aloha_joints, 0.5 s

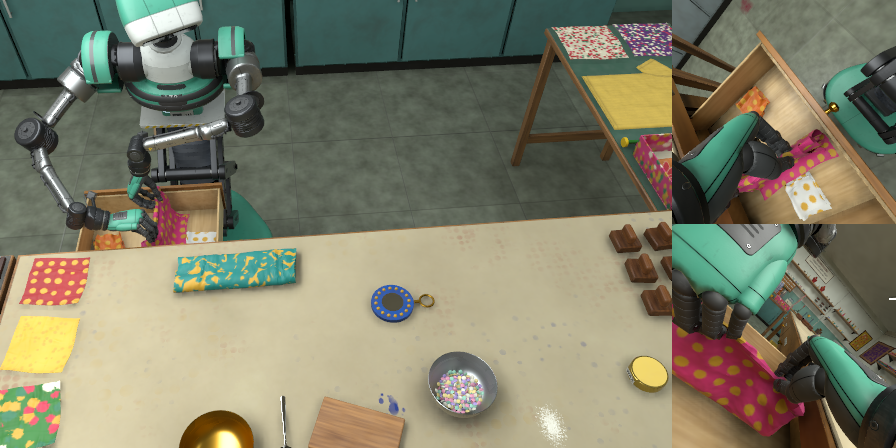R joints 60 45 -66 82 133 -59 -91, 502 -66 837, 3 51 -86, -12 86 50, 0, tips 16 38 125, 22 52 126, 4 50 125, -12 47 122, -28 49 110. L joints 100 9 -105 101 87 -69 2, 359 -71 837, 3 51 -86, -2 86 50, 0, tips 14 -36 125, 21 -50 125, 4 -50 125, -12 -48 122, -27 -49 109. Torso joints 225. Base. Camera 1768 359 2270, -66 7 -75, 9 100 1
[1.748, 0.155, -1.834, 1.755, 1.515, -1.196, 0.040, 0.00, 0.014, -0.036, 0.125, 0.021, -0.050, 0.125, 0.004, -0.050, 0.125, -0.012, -0.048, 0.122, -0.027, -0.049, 0.109, 1.053, 0.780, -1.148, 1.426, 2.317, -1.036, -1.587, 0.00, 0.016, 0.038, 0.125, 0.022, 0.052, 0.126, 0.004, 0.050, 0.125, -0.012, 0.047, 0.122, -0.028, 0.049, 0.110, 0.225, 0.000, 0.000, 0.000]

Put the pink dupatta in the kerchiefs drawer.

[1.689, 0.066, -1.871, 1.652, 1.475, -1.134, 0.050, 0.00, 0.016, -0.049, 0.121, 0.020, -0.044, 0.123, 0.005, -0.047, 0.124, -0.012, -0.047, 0.121, -0.027, -0.049, 0.109, 1.010, 0.783, -1.139, 1.349, 2.316, -1.081, -1.670, 0.00, 0.016, 0.049, 0.121, 0.021, 0.044, 0.123, 0.004, 0.047, 0.124, -0.012, 0.048, 0.121, -0.028, 0.049, 0.110, 0.226, 0.000, 0.000, 0.000]
